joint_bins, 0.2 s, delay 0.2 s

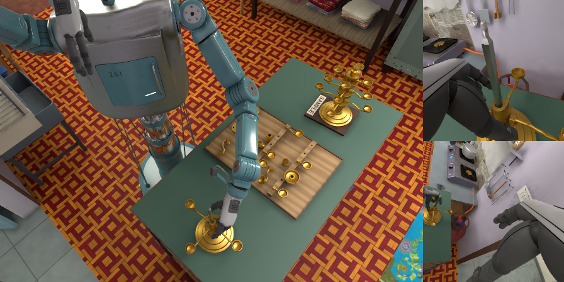R joints 148 20 -80 107 -68 100 -89, 287 -30 1455, 0 0 -100, 100 0 0, 96, tips 15 -12 123, 21 106 124, 4 106 125. L joints 40 28 -32 65 66 -50 8, 590 200 962, -6 -52 -85, -100 10 1, 52, tips 15 0 125, 15 -92 126, 6 -44 73. Torso joints 445. Base. Camera 909 209 1939, -54 3 -84, 15 99 -7

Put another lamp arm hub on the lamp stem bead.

128 128 128 128 128 128 128 255 128 128 128 128 128 128 128 128 128 129 131 129 131 129 124 129 144 128 128 128 128 128 128 128 128 128 128 128 128 128
